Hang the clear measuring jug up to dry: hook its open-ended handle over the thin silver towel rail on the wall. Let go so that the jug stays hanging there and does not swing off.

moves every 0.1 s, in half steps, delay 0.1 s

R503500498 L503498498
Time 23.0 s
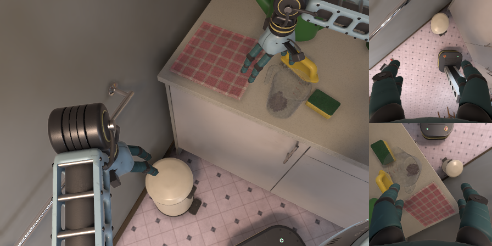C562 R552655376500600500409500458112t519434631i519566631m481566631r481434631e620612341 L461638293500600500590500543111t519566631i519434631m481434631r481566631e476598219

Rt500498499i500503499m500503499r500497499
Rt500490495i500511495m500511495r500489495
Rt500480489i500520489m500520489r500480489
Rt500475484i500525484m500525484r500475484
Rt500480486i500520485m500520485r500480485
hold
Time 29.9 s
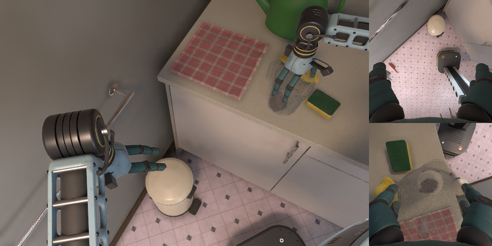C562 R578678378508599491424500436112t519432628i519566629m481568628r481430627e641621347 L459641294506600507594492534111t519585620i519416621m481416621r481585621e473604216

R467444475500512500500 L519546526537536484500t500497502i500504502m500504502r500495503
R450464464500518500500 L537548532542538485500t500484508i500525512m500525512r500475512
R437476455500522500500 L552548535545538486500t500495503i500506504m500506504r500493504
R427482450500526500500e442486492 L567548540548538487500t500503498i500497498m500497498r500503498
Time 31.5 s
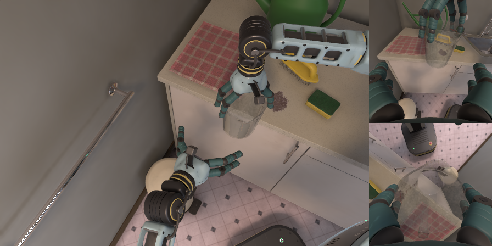C562 R531662348503599489401501486112t519432628i519566629m481568628r481430627e604614335 L512673325549529582587495450111t519583620i519417621m481417621r481583621e474662204

R490496490 L532512507520500498500
hold
R501498497501500502500
hold
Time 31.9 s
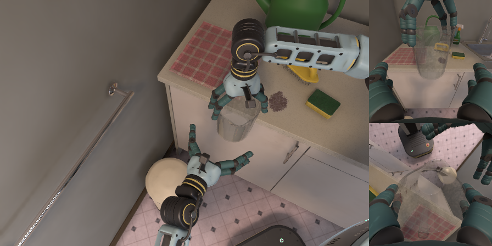C562 R528662346502599488401501489112t519432628i519566629m481568628r481430627e602614334 L517675327549519585587500450111t519583620i519417621m481417621r481583621e477669204

hold
Ri500489503r500518506
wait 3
R506498499 L505496497
hold
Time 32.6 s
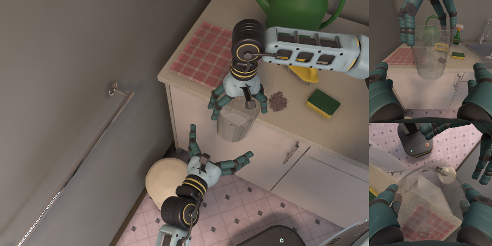C562 R528662346502599488401500489112t519432628i519566629m481568628r481430627e602614334 L517675327549519585587500450111t519583620i519417621m481417621r481583621e477669204

hold
hold
hold
L505500501
L508502507t500495503i500504503m500504503r500495503
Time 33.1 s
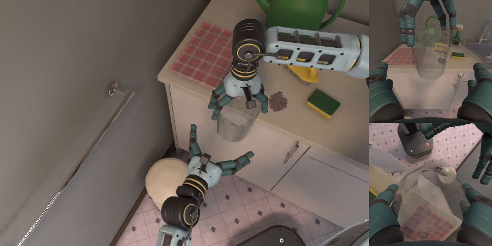C562 R529662346502599488401500489112t519432628i519566629m481568628r481430627e602614334 L517675327549519585587500450111t519583620i519417621m481417621r481583621e476668204

L515504519
L522506534
L529508546t500496503i500505503m500505503r500496503
L536510555t500496502i500507504m500507504r500495503
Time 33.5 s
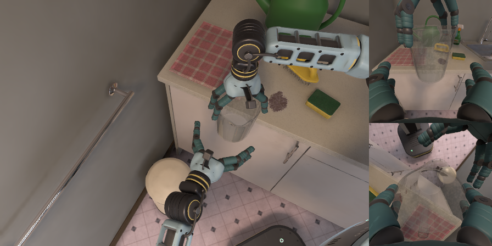C562 R529662346502599488401500489112t519432628i519566629m481568628r481430627e602614334 L520676331549519585587500450111t519578624i519421624m481421624r481578624e476671210

L541510559t500497502i500503502m500503502r500498502
L541510559t500496502i500508504m500508504r500494503
L536510555498498501500t500497502i500503502m500503502r500496502
L532508548t500497502i500505503m500505503r500495503
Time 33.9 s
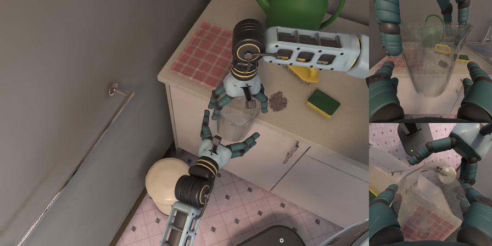C562 R529662346502599488401500489112t519432628i519566629m481568628r481430627e602614334 L526678343549519585587500450111t519573627i519428628m481428628r481572627e479680222

L524506534t500497502
L516504521t500497502r500497502
Lt500498501i500504502m500504502r500497501
L504500502500500500500t500494502i500512504m500512504r500490503
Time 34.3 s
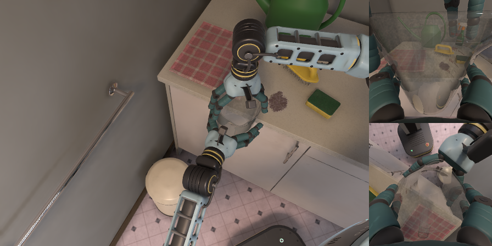C562 R529662346502599488401500489112t519432628i519566629m481568628r481430627e602614334 L529679346548520585587500451111t519570628i519431629m481431629r481570629e482684227

Lt500499501i500504502m500504502r500497502
Lt500495502i500509503m500509503r500492503
Rt499505502i501490503r501519506 Lt500492503i500514504m500513503r500487504
Lt500488504i500520505m500518504r500482505
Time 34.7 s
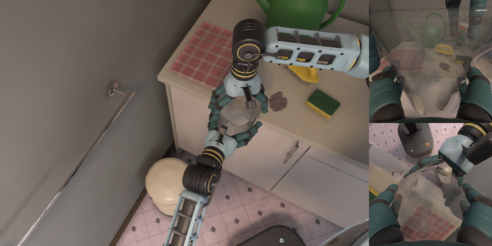C562 R529662346502599488401500489112t519432628i519566629m481568628r481430627e602614334 L528679347549519585587499451111t519566630i519436631m481440633r481562632e482684227

Lt500490503r500485503
Li500519504
hold
Li500518504
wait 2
Rt500503501i500495502m500493503r500510504
Rt500501500i500501500m500501500r500499500
Rt500498500i500502500m500502500r500498500
Rt500496500i500504500m500503500r500496500
Rt500492497i500508497m500507497r500494497
Rt500490495i500511494m500509495r500493496
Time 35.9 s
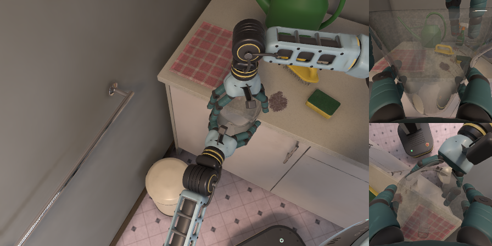C562 R529662346502599488401500489112t518428627i519570629m481572627r481425626e602614334 L529679347548519585587499451110t519564631i519437632m481442633r481560632e482684227

Rt500493496i500507496m500506496r500496497
R503500498t500499499i500503498m500501499r500501500
R503494498t500493495i500509494m500507495r500494495
R503482498t500494496i500508495r500494496
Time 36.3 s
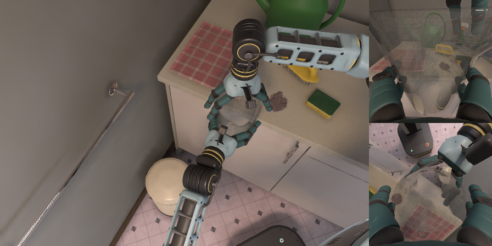C562 R529662346502599488401500489112t518422624i519577624m481578623r481421623e602614334 L529679347549519585587499451110t519564631i519438632m481442633r481560632e482684227

R504458500
R504430502m500503498
R508418507 L498498497502498499500
R517430509 L491498496504494500500
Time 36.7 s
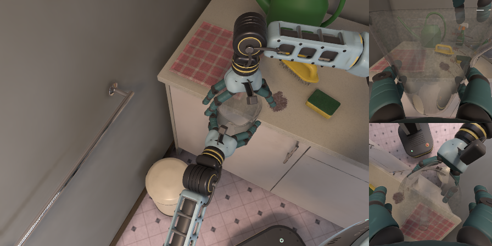C562 R529654347501599488401500489112t518415620i519585620m481584620r481415619e601611331 L529679347549519585587499451110t519564631i519438632m481442633r481560632e482684227

R534452520 L473500493507484500500
R556474533 L451504491512474500500
R576484544 L427508489519462501500
R587488551 L407508487524452502500
